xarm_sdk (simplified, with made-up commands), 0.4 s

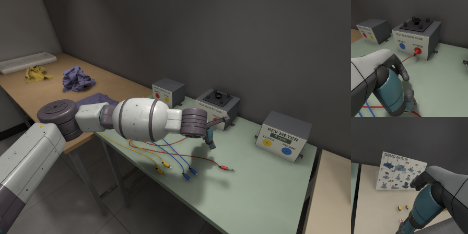R 714 -366 1269, 0 0 -100, 82 -57 0, 119, tips 21 -14 152, 30 130 154, 6 130 155. L 859 155 935, 27 -30 -92, -67 -74 5, 12, tips 24 -35 134, 26 -81 135, 9 -54 93. Base. Camera 340 -84 1485, 61 51 -60, 63 -77 -1
right.set_servo_cartesian([714.1, -366.3, 1269.1, -179.9, 0.0, 55.6])
right.set_gripper_position(850)
right.move_thumb(21.3, -13.6, 151.9)
right.move_index(29.9, 129.6, 153.6)
right.move_middle(5.8, 130.3, 154.5)
left.set_servo_cartesian([858.9, 154.7, 935.4, 176.8, -23.5, -40.9])
left.set_gripper_position(83)
left.move_thumb(24.1, -35.4, 133.7)
left.move_index(25.8, -80.9, 135.3)
left.move_middle(8.9, -53.9, 92.9)
base.move(0.0, 0.0, 0.0)

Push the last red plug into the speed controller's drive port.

right.set_servo_cartesian([713.9, -366.1, 1269.4, -180.0, 0.0, 55.6])
right.move_thumb(21.2, -13.5, 151.9)
left.set_servo_cartesian([821.4, 119.0, 914.9, 178.8, -23.7, -57.9])
left.set_gripper_position(86)
left.move_thumb(24.2, -35.5, 133.8)
left.move_index(25.8, -81.1, 135.5)
left.move_middle(8.9, -54.0, 93.0)
base.move(0.2, 0.0, 0.0)
